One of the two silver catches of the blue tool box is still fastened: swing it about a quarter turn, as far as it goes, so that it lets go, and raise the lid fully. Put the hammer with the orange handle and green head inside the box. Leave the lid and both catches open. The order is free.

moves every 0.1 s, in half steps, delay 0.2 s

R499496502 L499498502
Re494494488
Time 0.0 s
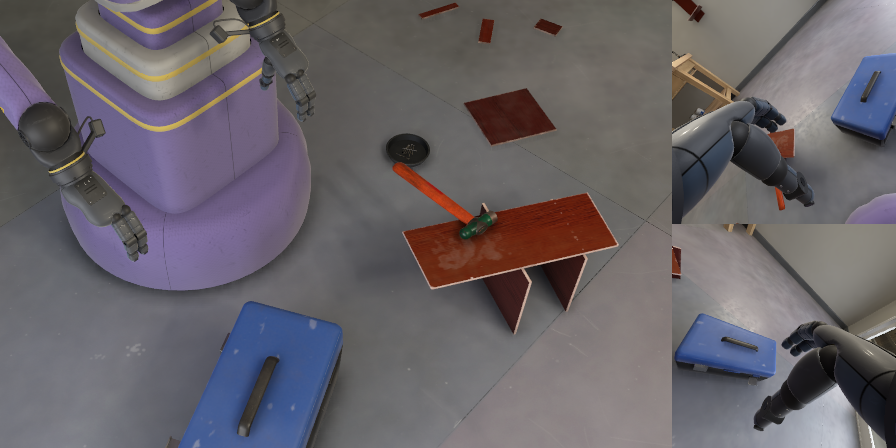C550 R417771474499600501574501433083t517489604i526592607m507592607e354694536 L482765548501600500426500567083t517511604i526408607m507408607e470705638

R502496501e485484471
R502498501e479478459
Re480478457
Re485476458
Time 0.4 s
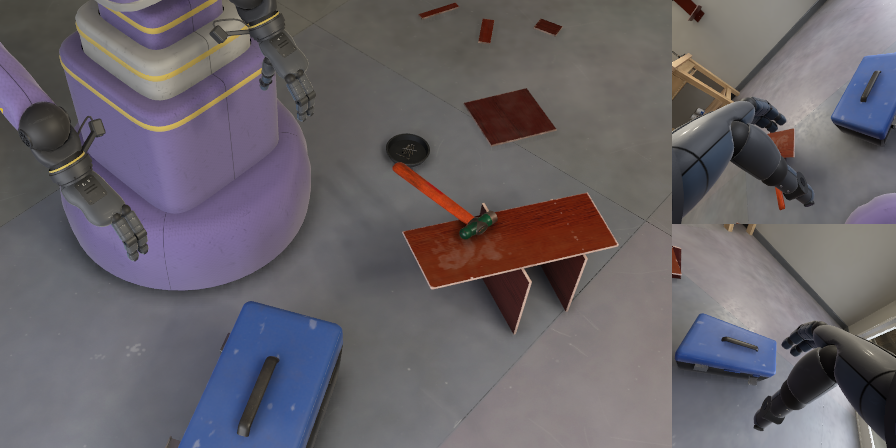C550 R417771474499600501574501433083t517489604i526592607m507592607e352693533 L482765548501600501426500567083t517511604i526408607m507408607e470705638

Re486476459
Re491476460
Re492478461
Re495478461
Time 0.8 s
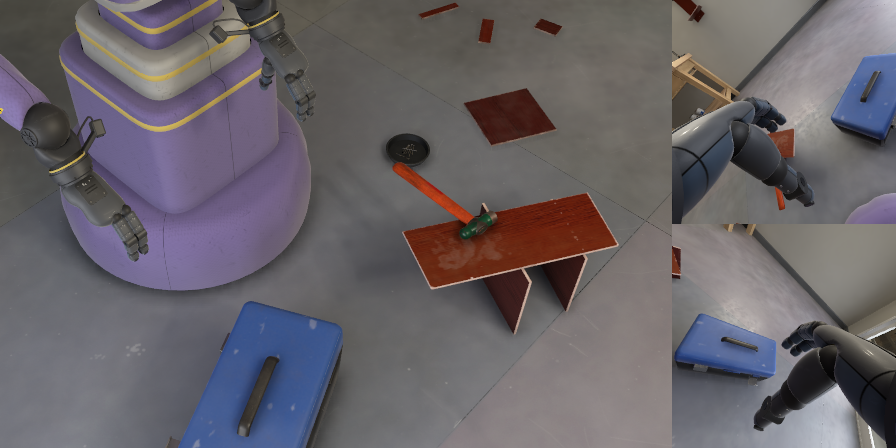C550 R417772474499600501574501433083t517489604i526592607m507592607e348688524 L482765548500600501426500567083t517511604i526408607m507408607e470705638

Re496480462
R500496503e500478464
Re501480466
Re504480465
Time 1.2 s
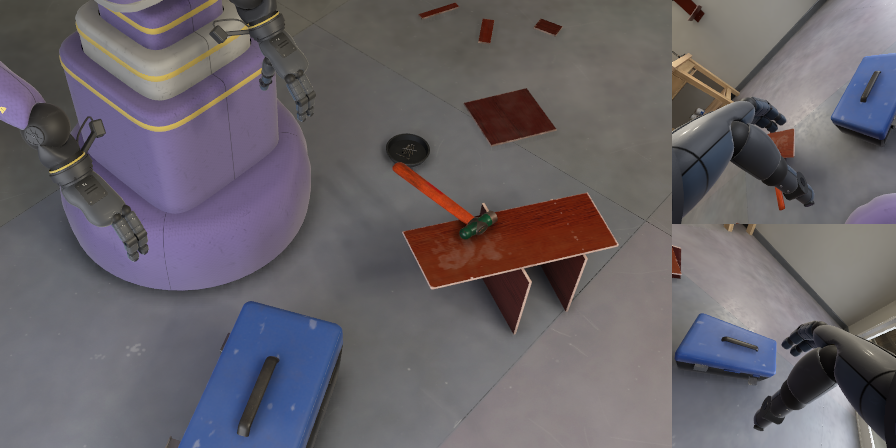C550 R417772474499600500574501433083t517489604i526592607m507592607e347683516 L482765548500600501426500567083t517511604i526408607m507408607e470705638

Re506482466 L502498501
Re506480466
Re507482468
Re509482469
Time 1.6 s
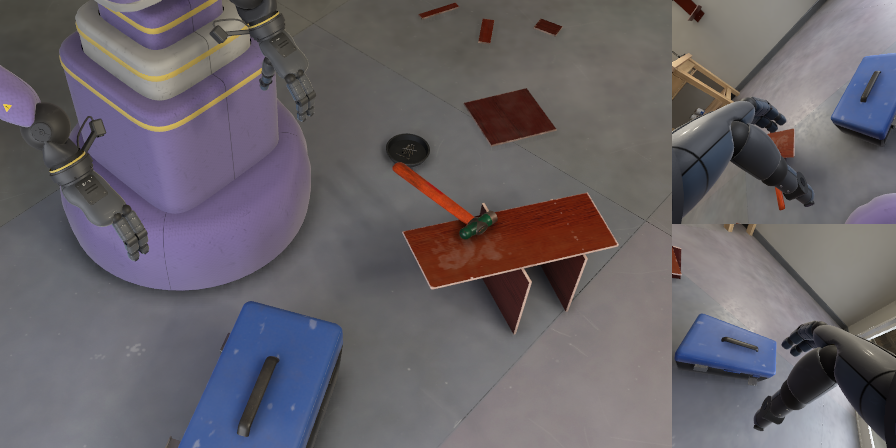C550 R417771474499600500574501433083t517489604i526592607m507592607e347679509 L482765548500600501426500567083t517511604i526408607m507408607e470705638

Re510482470
Re512482471
R500498503e515484471
Re514484473
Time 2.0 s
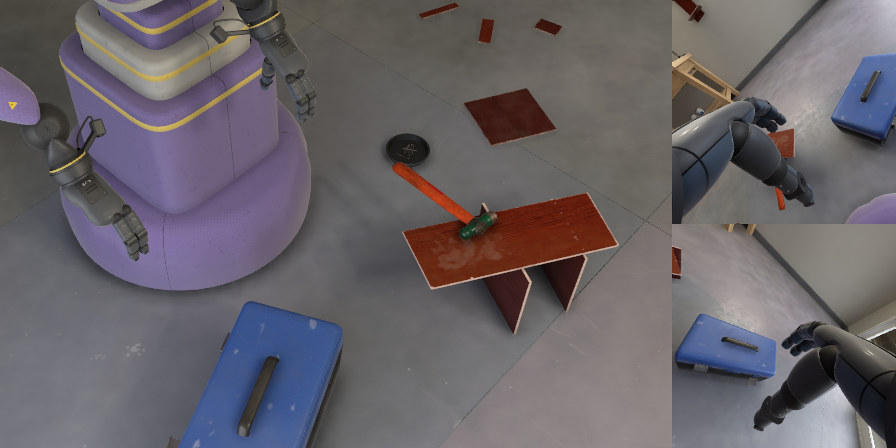C550 R417771474499600500574501433083t517489604i526592607m507592607e349675503 L482765548500600501426500567083t517511604i526408607m507408607e470705638

Re514484473
Re515484474
Re515486477 L500498503t500496501i500505500m500505500
R505502504501506498500 L509500505501508498500
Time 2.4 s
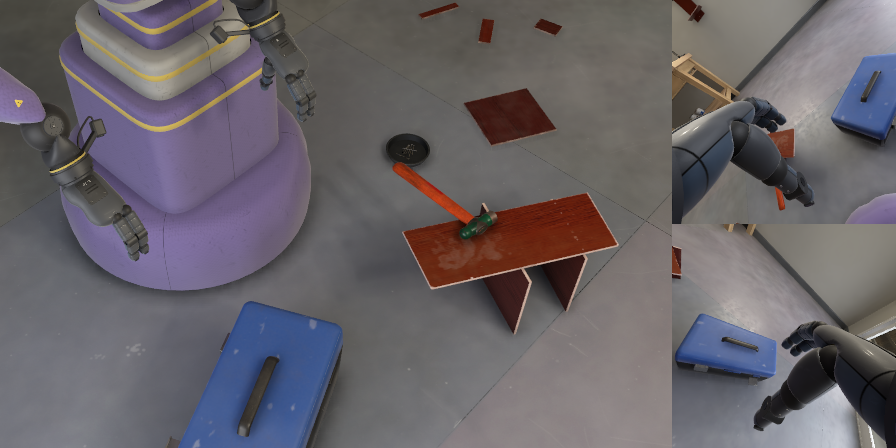C550 R417772474499600500574501433083t517489604i526592607m507592607e351671497 L482765548500600501426500567083t517511604i526408607m507408607e470705638

R511510509502516497500 L522502507504516495500i500505500m500505500
R525522514503532492500 L545504510506530489500t500495501i500501500m500501500
R534532518503548490500e527556534 L566508513509544485500t500490502i500504501m500502501
R544544524504562488500 L585512517513558483500t500497501i500502500m500501500
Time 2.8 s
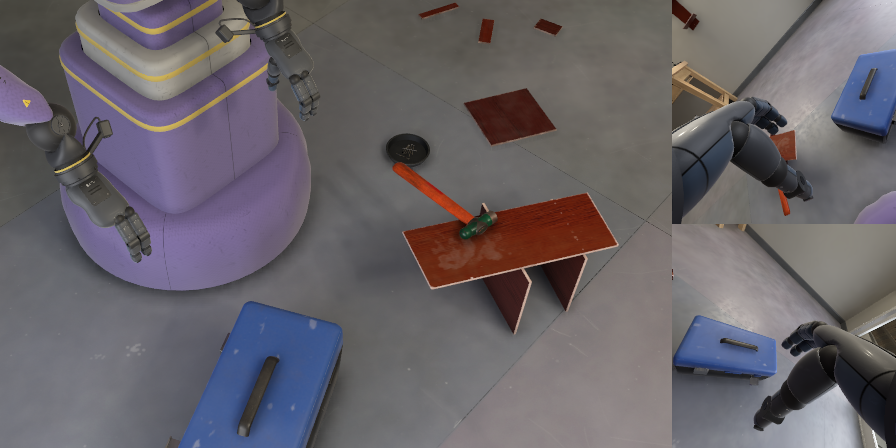C550 R419773475501600501568500427083t517489604i526592607m507592607e354671495 L486766549503600502432500573078t517507605i526413607m507413607e473705639

R553550526505570486500 L595512520515564481500t500501500i500501500m500501500
R554552529505574486500 L597512522516566479500t500504499
R554552529505574486500 L597514522516568479500e622462503
R555554530507576485500 L599514523516568479500e619452496
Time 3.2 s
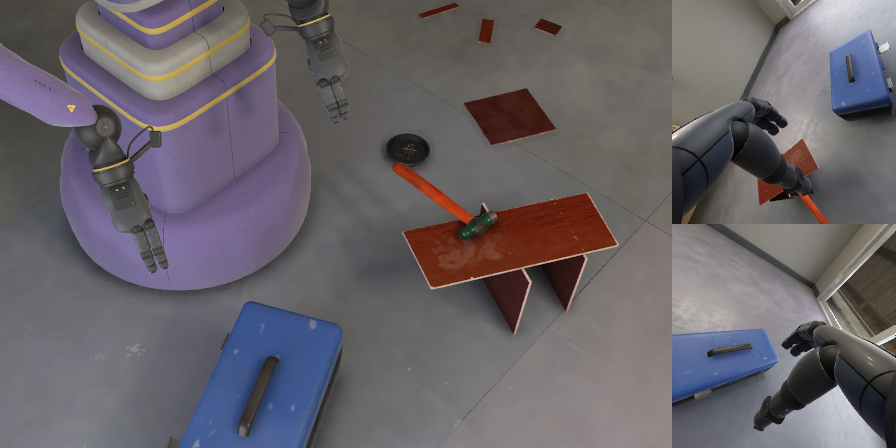C550 R430784480512599502527499404083t517489604i526592607m507592607e362686505 L505769552519598507469499595073t517503606i526415607m507415607e493704643

R555552527504574485500 L600514524516566479500e610444489
R550546526504564488500 L597514524516568479500e600438478
R543538523504552488500 L596514523516566479500e590434468
R526524515503536492500 L585512520513558483500e575438462
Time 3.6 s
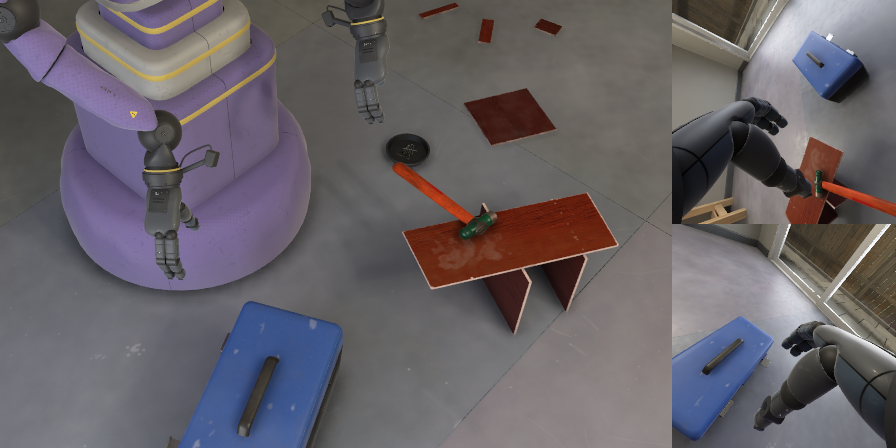C550 R442796486522597497472503404083t517489604i526592607m507592607e382700521 L526772556538592504518488598075t517505606i526415607m507415607e518694642

R513512510501520496500e548500507 L574510519511550486500e557444458
R506506505500512497500e531496499 L563506516510542487500e540452458
L544502511507530490500
L525502507505520494500
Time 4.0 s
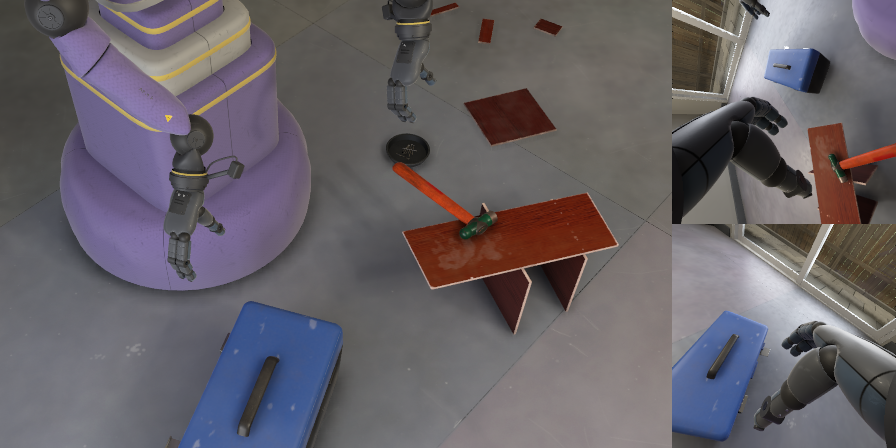C550 R447801489526596492451506413083t517489604i526592607m507592607e398703527 L545775560550587494554475580075t517505606i526415607m507415607e534681635

L515500507504514495500
L514500505502512497500
R500498500 L516500505504512495500
L518500506504514495500e507480468
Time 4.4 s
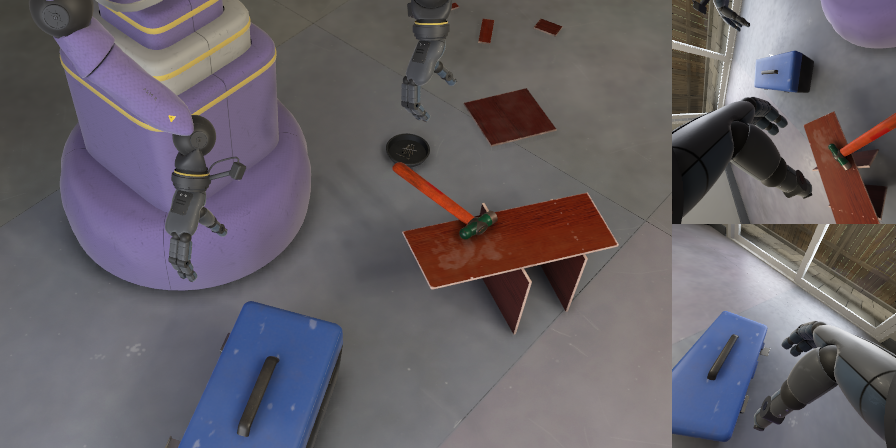C550 R447801489526596492449507414083t517489604i526592607m507592607e400702527 L551776562553584489564469571075t517505606i526415607m507415607e538675629

L517498508504514495500e504484472
R499496502 L518498503504514495500e498496486
L519498502504514495500
L515500507502512497500
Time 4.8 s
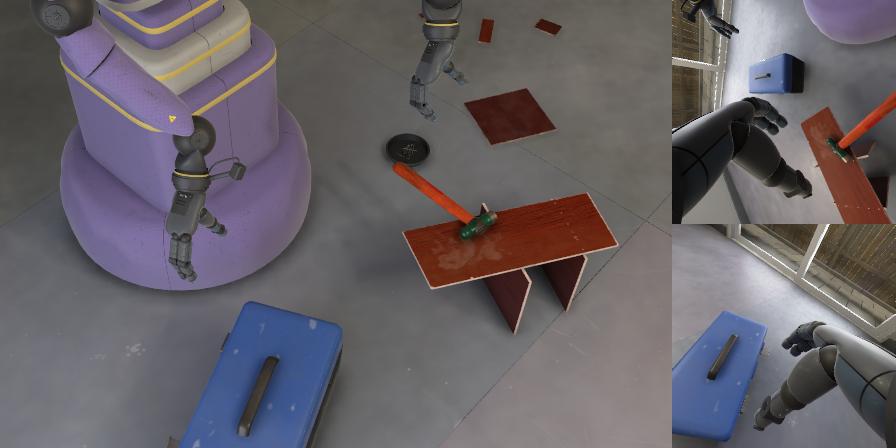C550 R448801489526596492449507414083t517489604i526592607m507592607e400702527 L556776562555582486570465562075t517505606i526415607m507415607e540671623

L508498506501508498500
L500496503
hold
hold
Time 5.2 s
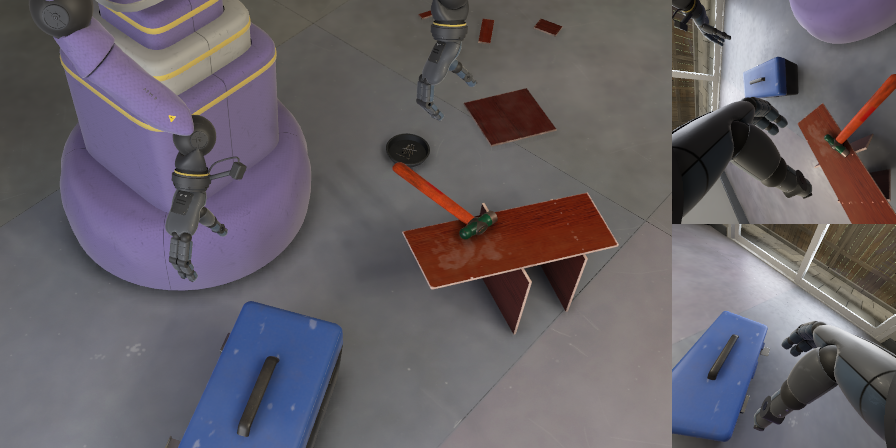C550 R447801489526596492449507414083t517489604i526592607m507592607e400702527 L559777563555582483573463557075t517505606i526415607m507415607e539674625

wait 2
R499496502 L495494504
R499494502
L496494502
hold
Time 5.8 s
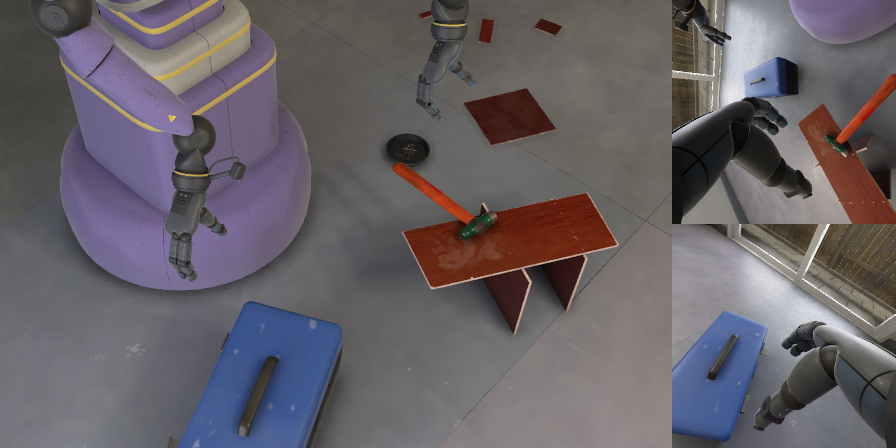C550 R447801489526596492449507414083t517489604i526592607m507592607e400702527 L558777563555582483573463557075t517505606i526415607m507415607e539673625

hold
hold
R499500502 L497500500
R499508502e505512506 L496508502e497520508
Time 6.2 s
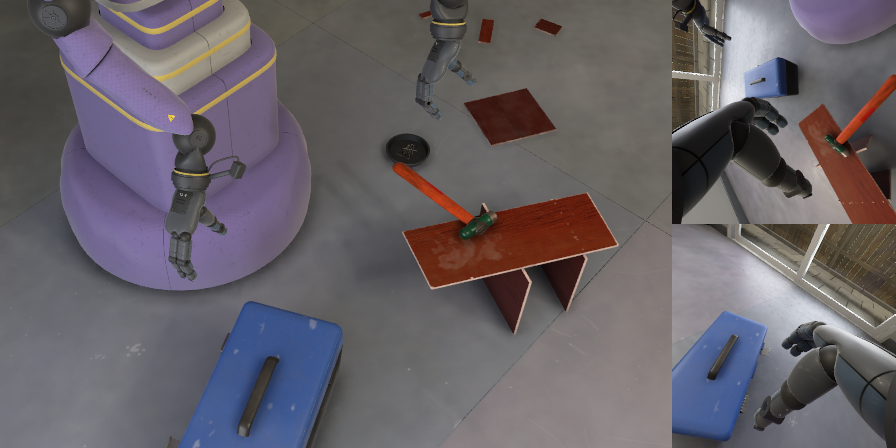C550 R447801489526596492449507414083t517489604i526592607m507592607e399702527 L558776563555582483573463557075t517505606i526415607m507415607e539673625

R499518502502500501500e503526510 L496518502e500534513
R498530503e500538510 L498528503e503544515
R499536502e501544508 L497536500500500500500e506550512
R497544500e507546508 L499544502e504556508
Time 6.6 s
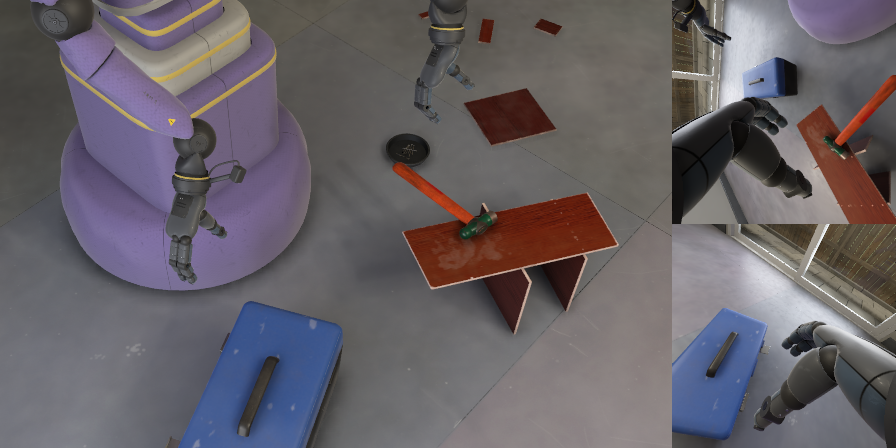C550 R447804489525597493449507414083t517489604i526592607m507592607e399705529 L558780563555582483573463557075t517505606i526415607m507415607e539677626

R497552500e517546508 L496552502502500501500e498562503
R499546502e511544506 L497544500e505554504
R500538500e500546503 L497538500e512546504
R497536500e498546503 L499536502e514544505
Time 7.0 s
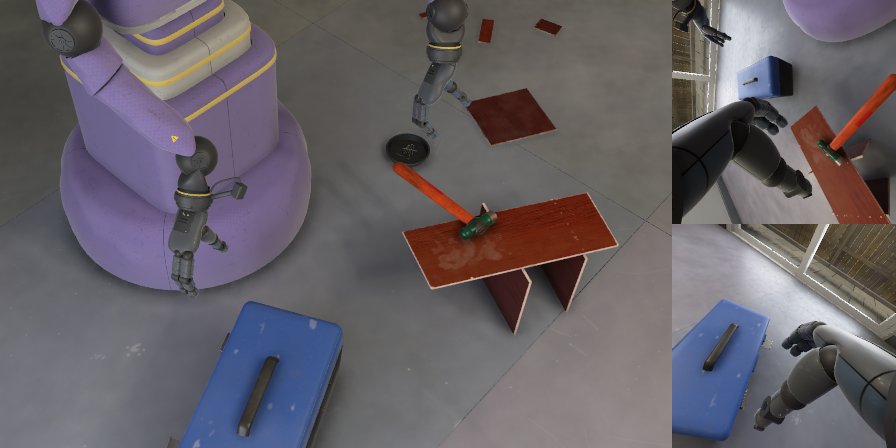C550 R447815489525597493449507414083t517489604i526592607m507592607e401714530 L558791563554582484573463557075t517505606i526415607m507415607e539688628

R497540500e502544501 L497538500e512546504
R499538502500500500500e500544503 L497536500e511546506
R499538502e500544503 L499536502e511546506
R499536502e500544503 L496536502e511546506
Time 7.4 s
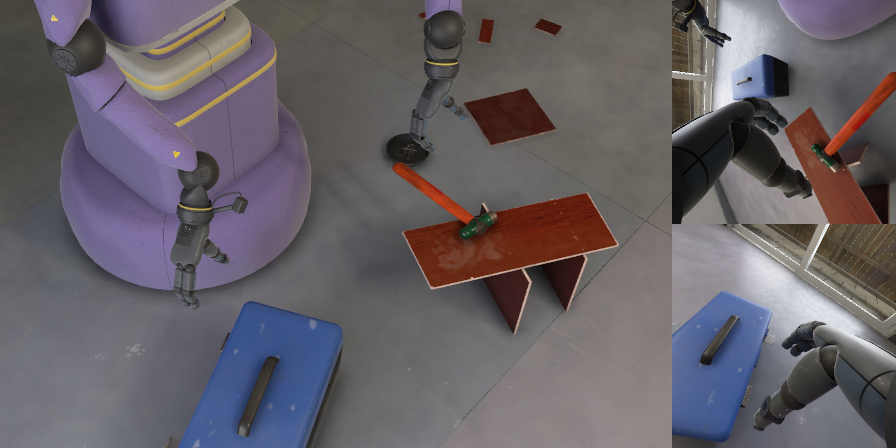C550 R447824489525597493449507414083t517489604i526592607m507592607e400724531 L558800563554582484573463557075t517505606i526415607m507415607e542698630

R500538500e503544502 L497538500e510546503
R500538500e503544502 L499538502e510546503
R500538500e503544502 L497538500e510548503
R500536500e500544503 L497536500e511548506
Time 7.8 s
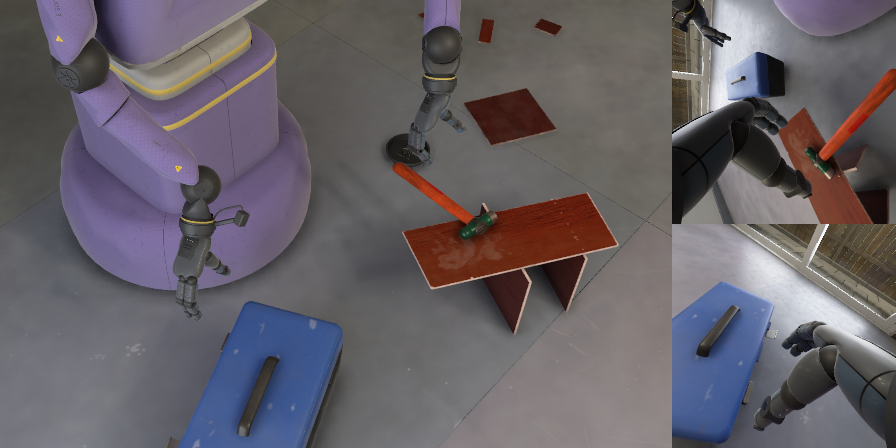C550 R447833489525597493449507414083t517489604i526592607m507592607e399734532 L558809564554582484573463557075t517505606i526415607m507415607e544708632

R498538499e502542504 L497536500e511546506
R497540500e505544504 L499538502e510548503
R499538502e504542505 L500538500e509548505
R500536500e504542505 L500536500e509546505
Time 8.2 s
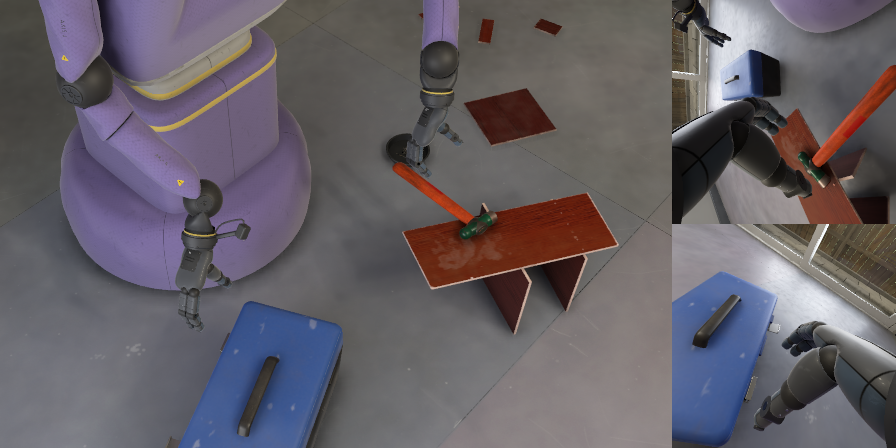C550 R446842489525597493449507414083t517489604i526592607m507592607e399743533 L557818564554582484573463557075t517505606i526415607m507415607e547718633

R500536500e506542505 L497536500e509546505
R500536500e506540505 L497536500e509546505
R500538500e508540506 L497536500e508546503
R501536498e510540507 L500534500e508546503
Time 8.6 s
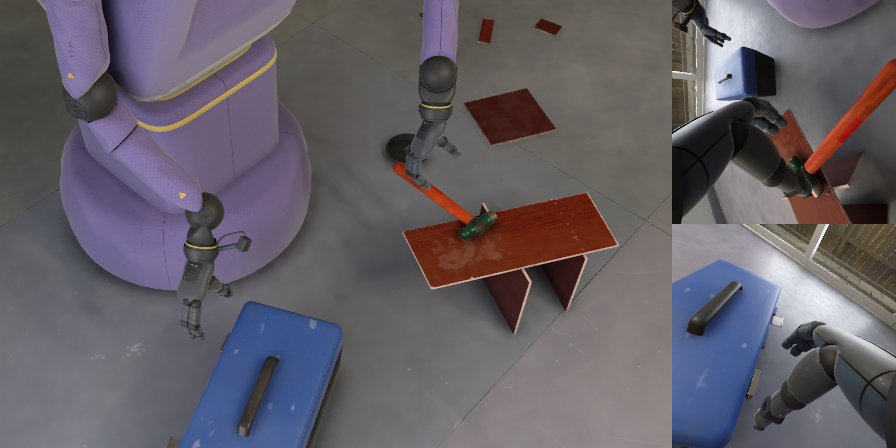C550 R447850489525597493449507414083t517489604i526592607m507592607e399752535 L558826564554582484573463557075t517505606i526415607m507415607e549729635

R501534498e508540509 L501532498e509544505
R501528498e503540512 L500526500498500499500e512542507
R501520498498500499500e503532515 L500518500e511534509
R501508498e506518515 L500508500e505520504
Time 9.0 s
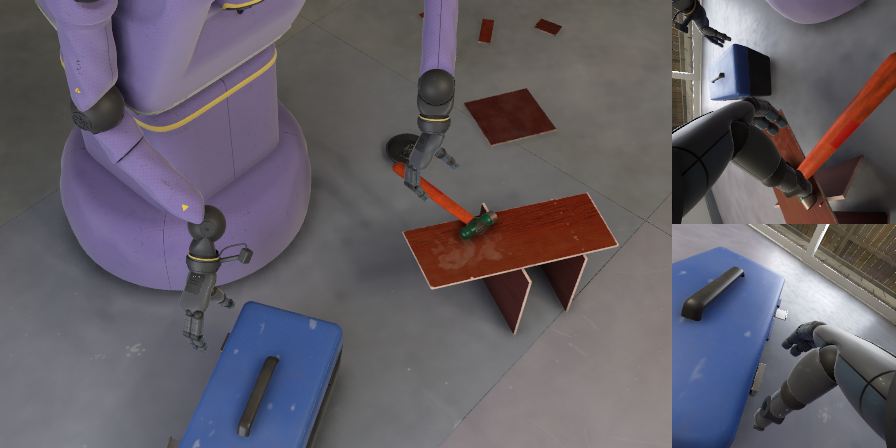C550 R447859489525597493449507414083t517489604i526592607m507592607e400761536 L558834563554582484573463557075t517505606i526415607m507415607e550738636

Re510506510 L501498498
hold
R500500500
hold
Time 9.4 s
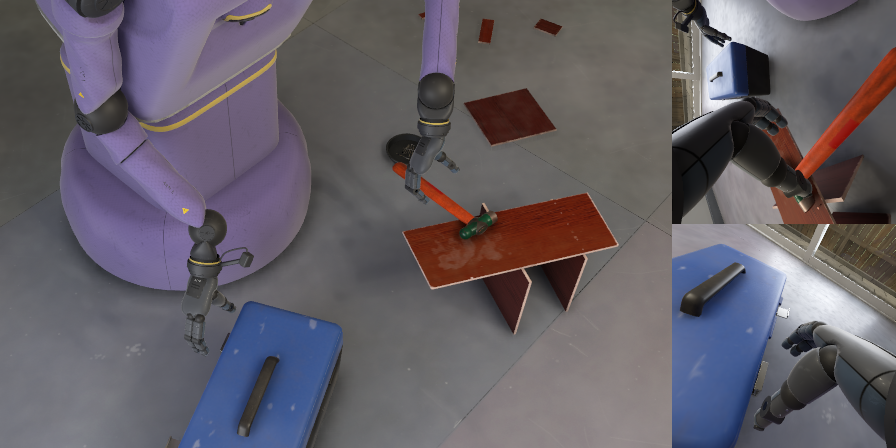C550 R447860489525596492449507414083t517489604i526592607m507592607e401765540 L558836563555582483573463557075t517505606i526415607m507415607e552743638

L497500500
R499502502t500509501i500491500m500491500
R500510500t500511501i500488500m500488500
R502522497t500512501i500488500m500488500e516506469
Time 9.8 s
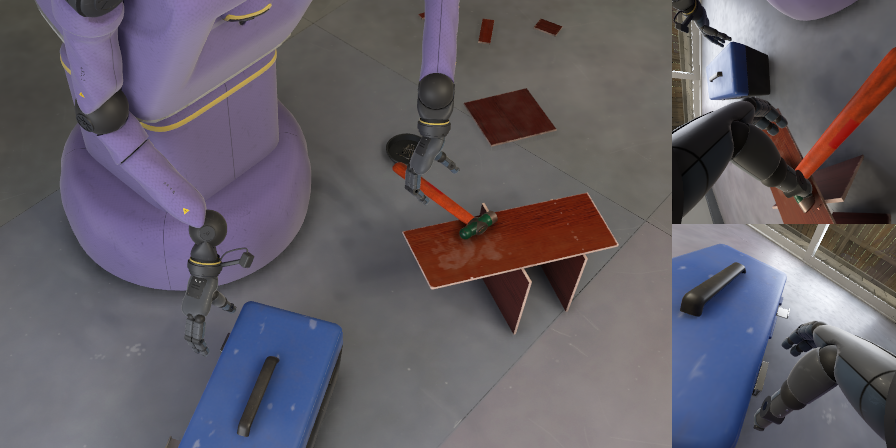C550 R447861489525596493449507414083t517489604i526592607m507592607e401765540 L558836563555582484573463557075t517505606i526415607m507415607e552743638

R506538492498498499500t500512500i500489500m500489500e531508453
R506542489t500513500i500488500m500488500
R508530493t500513500i500488500m500488500
R508516496t500512500i500488500m500488500
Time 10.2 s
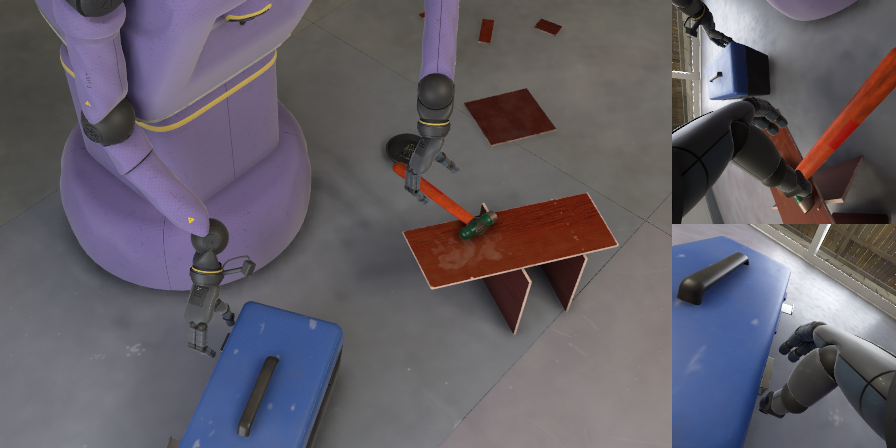C550 R448867487526596492450506414057t517504606i526577607m507577607e405766535 L558836563555582484573463557075t517505606i526415607m507415607e552743638

R507506498t500499500i500488500m500488500
Rt501503499i500498499m500500499
R504498498t502515498i500494498m500498499
Rt503527495i500488496m500495498
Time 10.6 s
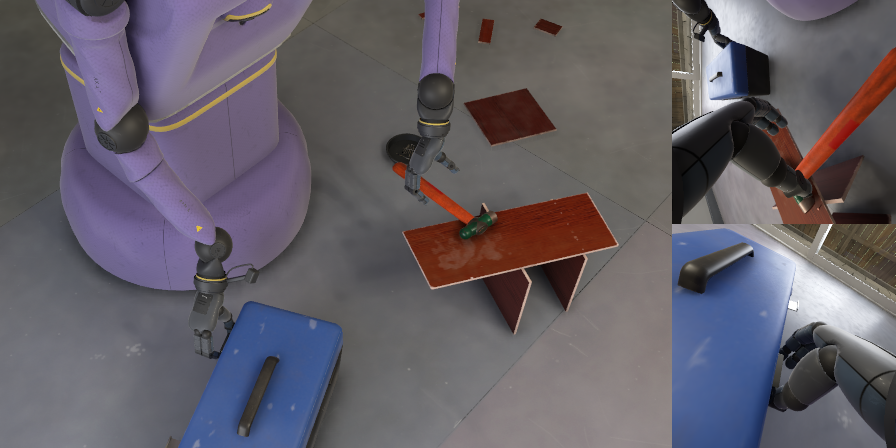C550 R450870487526596492450506414039t516510606i526565607m507565607e411767530 L558836563555582483573463557075t517505606i526415607m507415607e552743638

R504498498i500487496
R502498497t503525494i500484495m500493498
R500498497
R500498497500500500500t505527493i500481494m500489498
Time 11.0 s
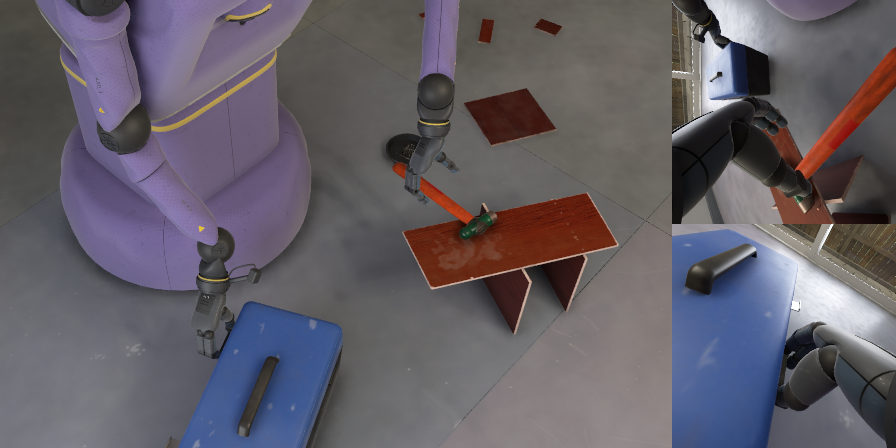C550 R451871487526596492450507413034t514516605i526565606m507565606e412767530 L558836563555582484573463557075t517505606i526415607m507415607e552743638

hold
hold
hold
hold
hold
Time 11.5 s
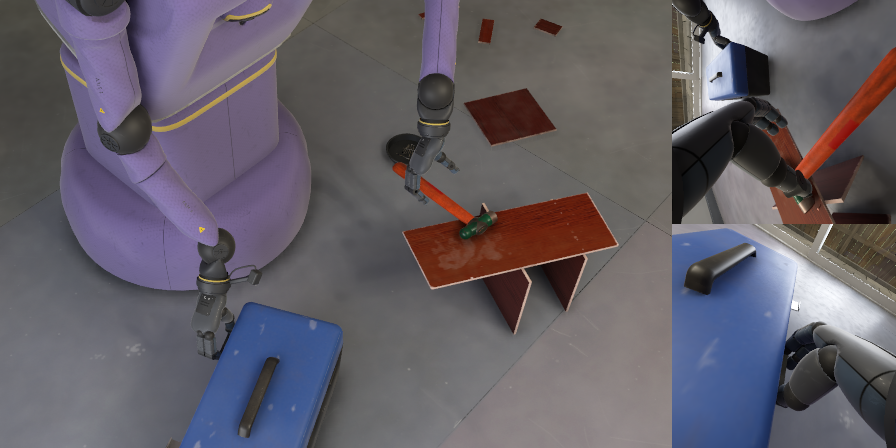C550 R451871486526596492450506414032t514516605i526564606m507564606e412767530 L558836563555582484573463557075t517505606i526415607m507415607e552743638

hold
hold
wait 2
R496502502
R495504504
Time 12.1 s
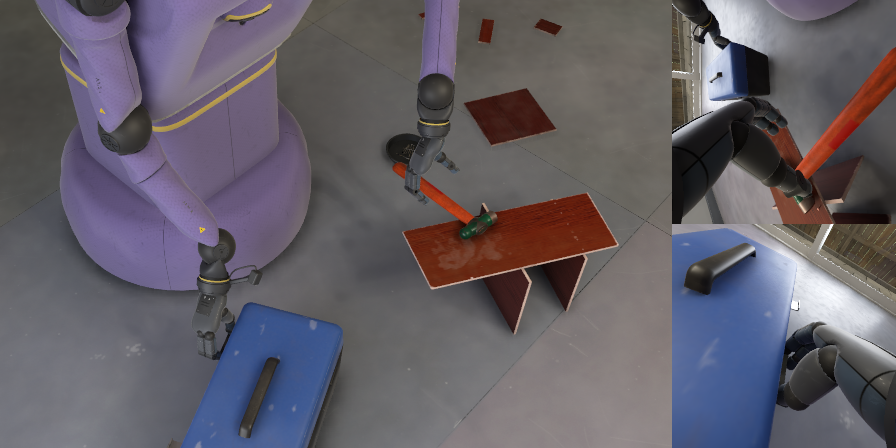C550 R451871486526596492450506414032t514517605i526564606m507564606e413767530 L558836563555582484573463557075t517505606i526415607m507415607e552743638

R496502502t504525492i500480493m500489497
R496500502t503521494i500482494m500491498
R494500501t503517495i500485495m500492498
R493500502t503519495i500485495m500492498
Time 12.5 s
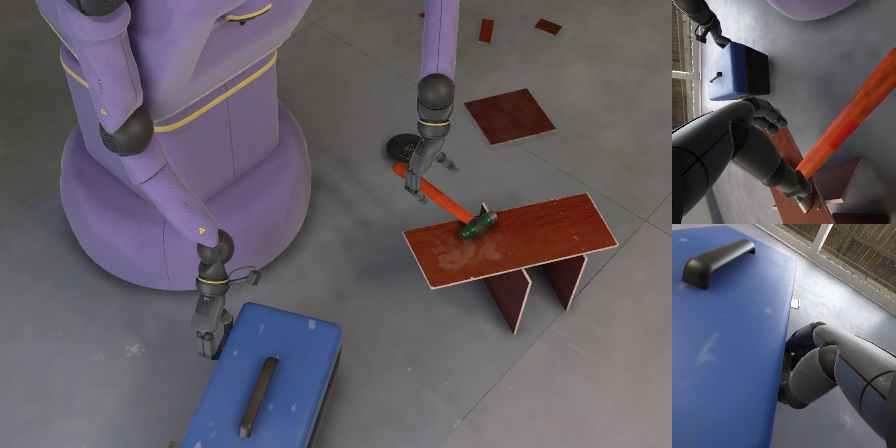C550 R450872486526596492450506414025t515521605i526561606m507561606e413767529 L558836563555582484573463557075t517505606i526415607m507415607e552743638

R493498502t503522494i500484494m500492498
R493496502t503523493i500483494
hold
R497496500500500500500
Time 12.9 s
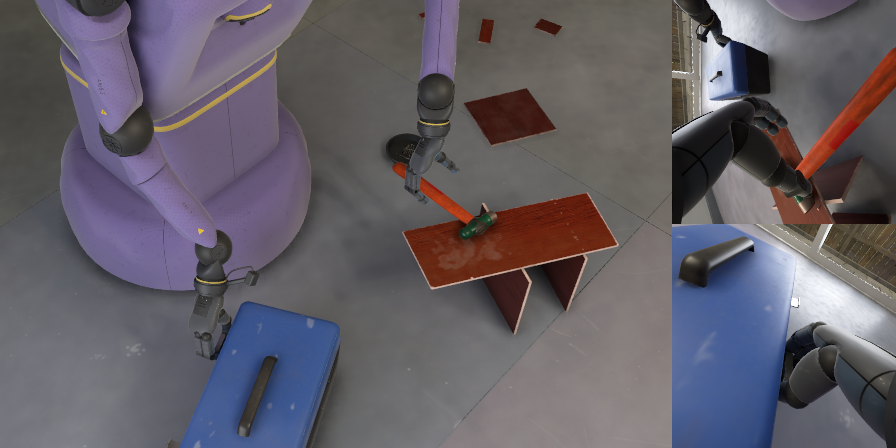C550 R449872487526596492450507414022t515522604i526560606m507559606e413767529 L558836563555582484573463557075t517505606i526415607m507415607e552743638

Rt503521493
hold
hold
R501494498
Rt502510498i500492497m500496499
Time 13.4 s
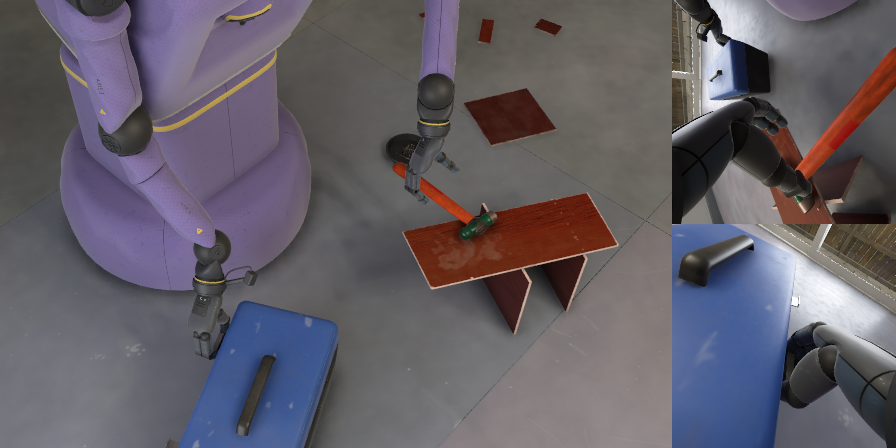C550 R449873487526596493450507414020t514523604i526559606m507559606e413767529 L558836563555582484573463557075t517505606i526415607m507415607e552743638

Rt500499500i500499500m500499500
Rt500498500i500502500m500502500
Rt500497500i500504500m500504500
Ri500503500m500503500
hold
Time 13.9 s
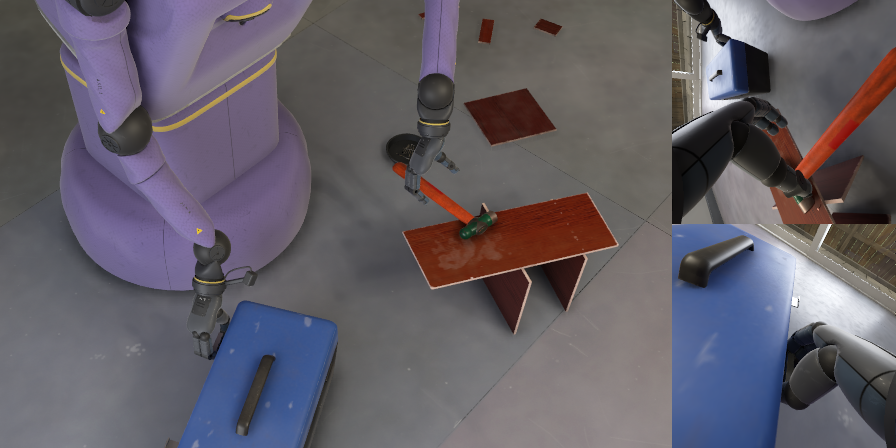C550 R449872487526596493450507414024t514520604i526560606m507560606e413767529 L558836563555582484573463557075t517505606i526415607m507415607e552743638

Rt501500500
hold
R497496500
R494494501
R488494503i500501500
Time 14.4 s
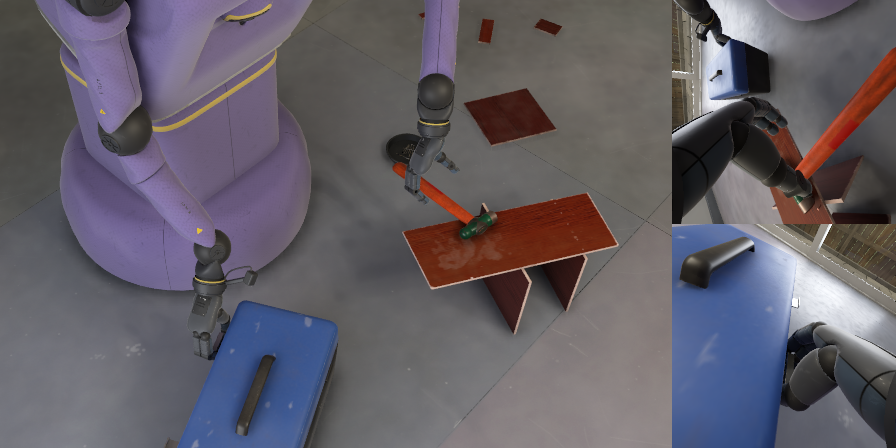C550 R449872487526596492450507414028t514519604i526563606m507563606e413767529 L558836563555582484573463557075t517505606i526415607m507415607e552743638

R482494504t501501500
R478496506
R478500506
R481502505
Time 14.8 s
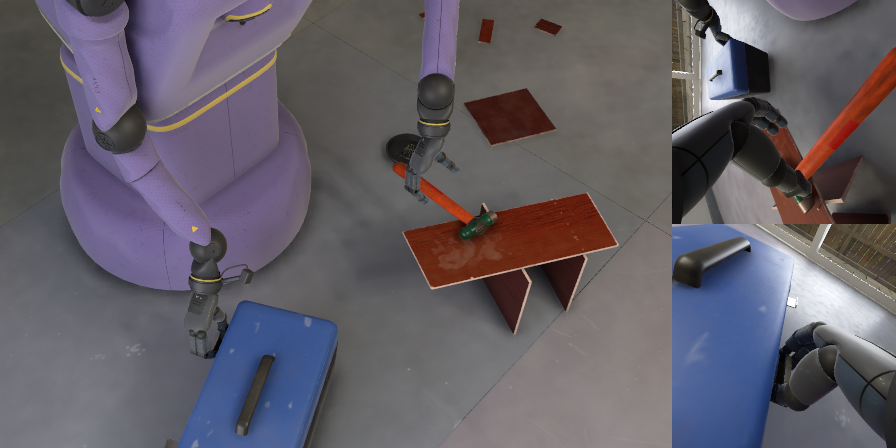C550 R447872488526596492450507414030t515518605i526564606m507564606e410767530 L558836563555582484573463557075t517505606i526415607m507415607e552743638

R485502506t500503499
R489500504i500499499
hold
R495498504m500498499
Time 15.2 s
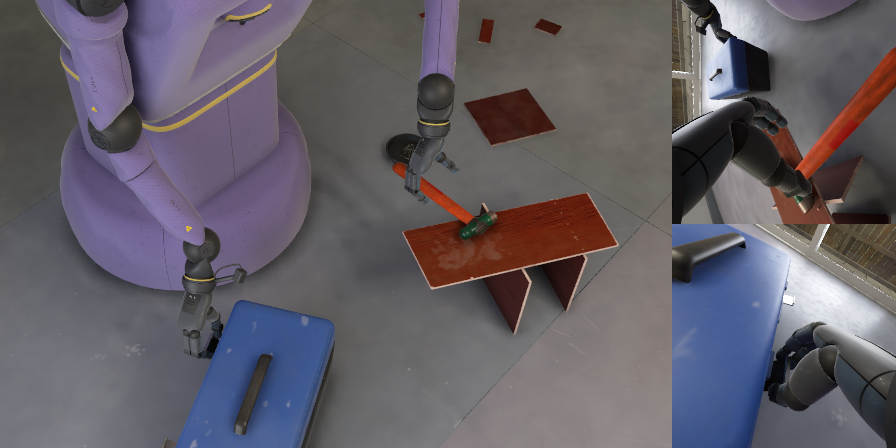C550 R444872488526596492450507413030t515518604i526564606m507564606e408767531 L558836563555582484573463557075t517505606i526415607m507415607e552743638

Rt500503500
Ri500498500
Ri500498500m500498500
R496498502t500487501i500512500m500512500
Rt501470500i500528499m500522501
R493496502498498503500t502470499i500532498m500529499
R495490504495492506500t502482499i500522499m500518500
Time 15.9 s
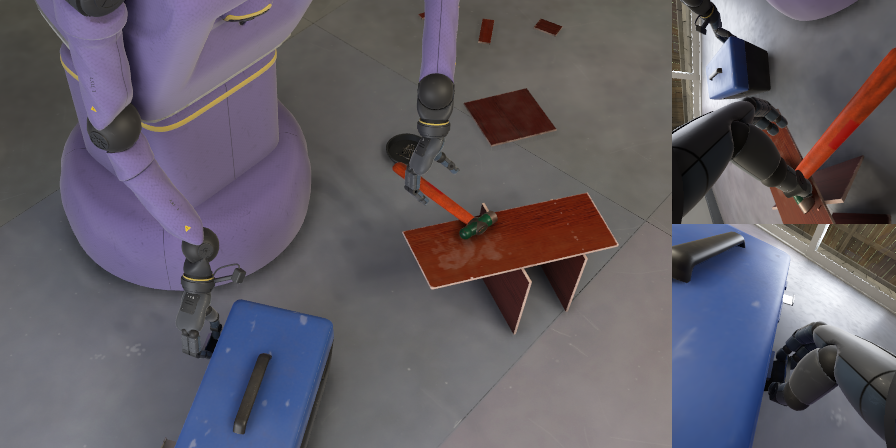C550 R443873488526596492450507413039t515514605i526569606m507569606e408767531 L558836563555582484573463557075t517505606i526415607m507415607e552743638

R492484507491482515500t501492498i500508500
R487478510482470527500t500498500i500500501
R481470508474460533500
R478466509471456538500
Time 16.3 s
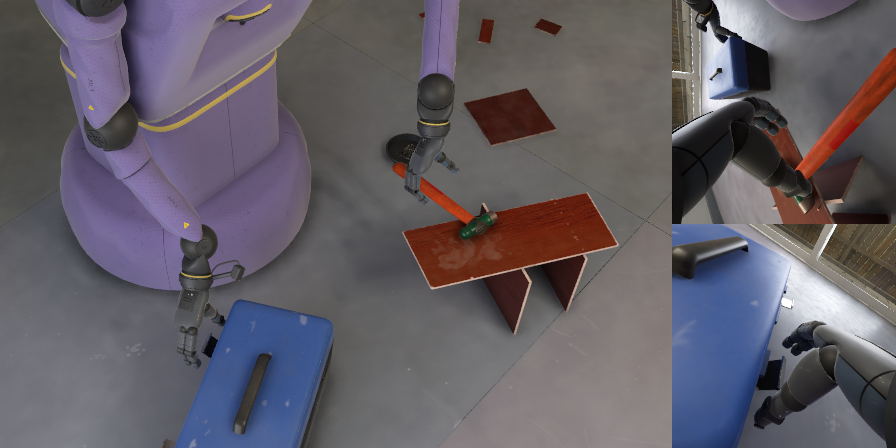C550 R442871489521597490456501410083t517490604i526594606m507594606e406766532 L558836563555582484573463557075t517505606i526415607m507415607e552743638

R477474510471454541500
R478492509471452541500
R481502505472456536500
R486504502477464530500
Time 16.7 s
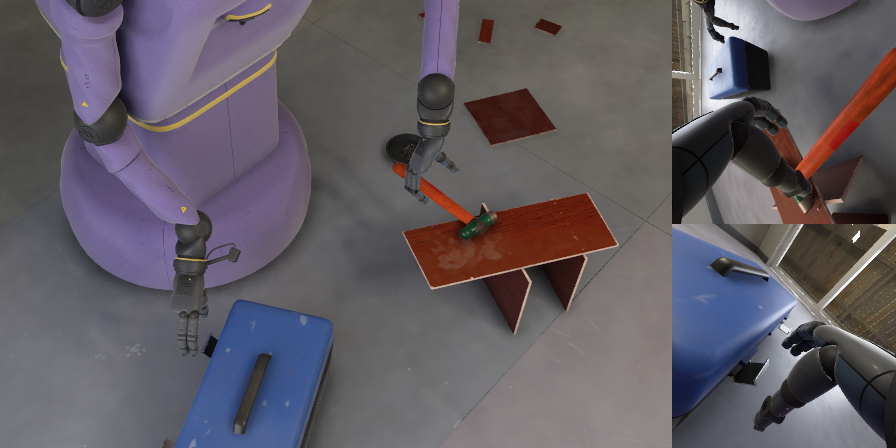C550 R437865491499597474490474404083t516489604i526592606m507592606e401766534 L558836563555582484573463557075t517505606i526415607m507415607e552743638

R488504503481470528500
R488504503485474523500
R492500501488480516500e591496490
R495494496493488510500e587494491
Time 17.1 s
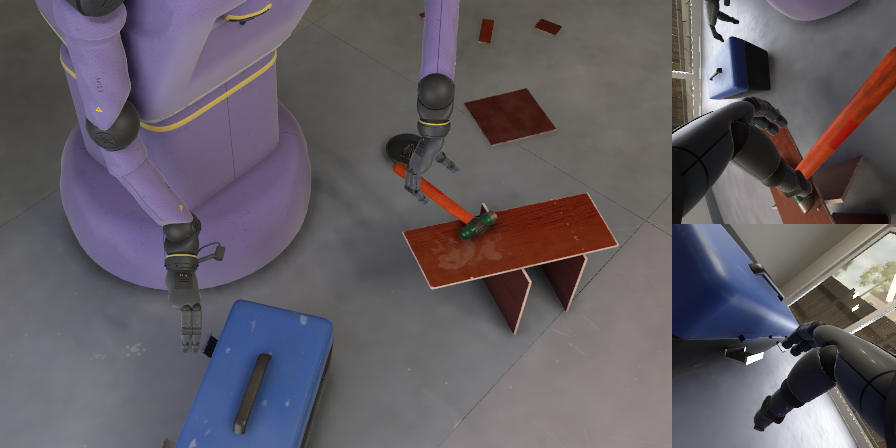C550 R432866491485587453529458414083t516489604i526592606m507592606e412767531 L558836563555582484573463557075t517505606i526415607m507415607e552743638

Re551494496
hold
hold
hold
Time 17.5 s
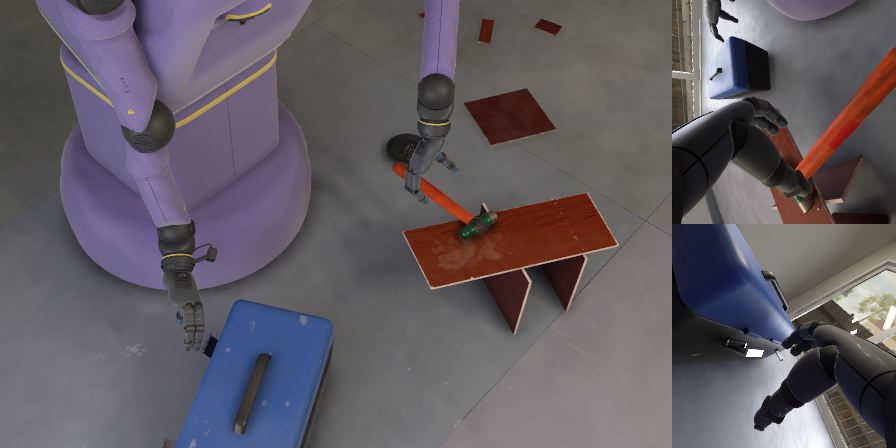C550 R432866490484584448538456418083t516489604i526592606m507592606e423766530 L558836563555582484573463557075t517505606i526415607m507415607e552743637

hold
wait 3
R498496499500504497500
R500496497501508496500
R500498497500510493500e483502499
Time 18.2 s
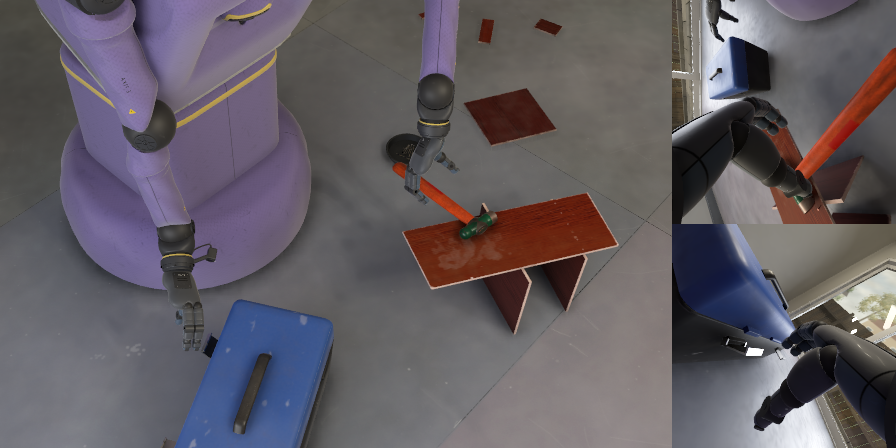C550 R432866490484584448537457418083t516489604i526592606m507592606e423766530 L558836563555582484573463557075t517505606i526415607m507415607e552743637

R502496497502512491500e470504500
R500496497503514490500e467504500
R504494498504516488500
R501494498505520486500
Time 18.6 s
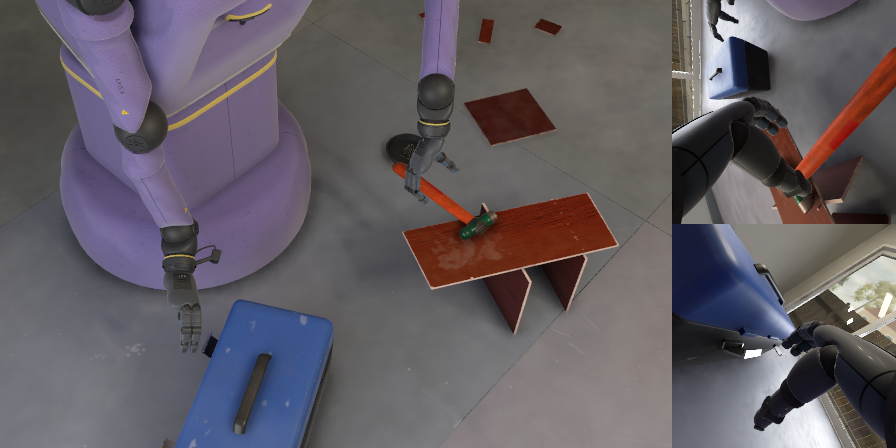C550 R432866490485586451526456414083t516489604i526592606m507592606e418766530 L558836563555582484573463557075t517505606i526415607m507415607e552743638

R504492498505520484500
R506490499507520485500e471500495
R508488503509520485500e462500494
R508486506511520483500e460498497
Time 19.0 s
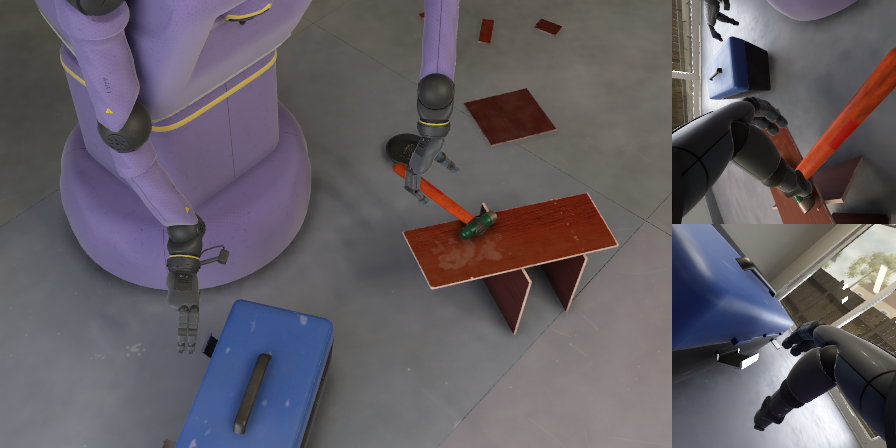C550 R433866489487589456511457410083t516489604i526592606m507592606e412766531 L558836563555582484573463557075t517505606i526415607m507415607e552743637

R511484506512518481500e463498499
R512482507512516481500e466496499
R511480509513516483500e466494499
R513478510513514483500e467494500
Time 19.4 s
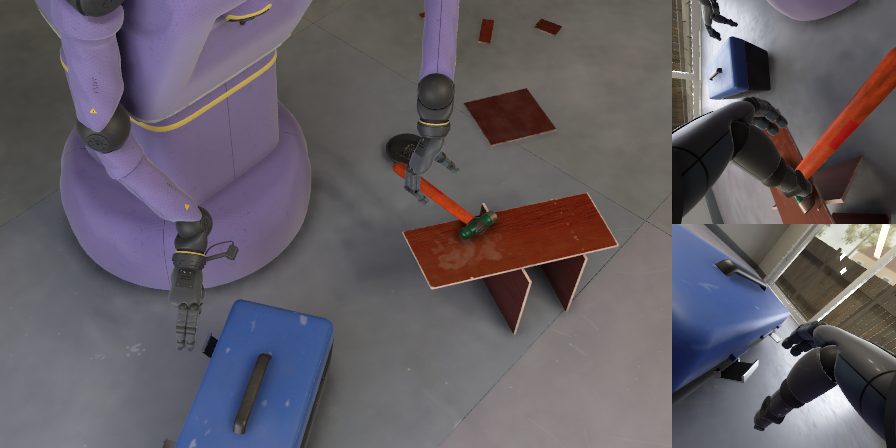C550 R435863491493593465492465407083t516489604i526592606m507592606e403766530 L558836563555582484573463557075t517505606i526415607m507415607e552743638

R513478510512512484500e470494500
R513478513513510487500e474496498
R514480511511508489500e478494496
R511482511510506487500
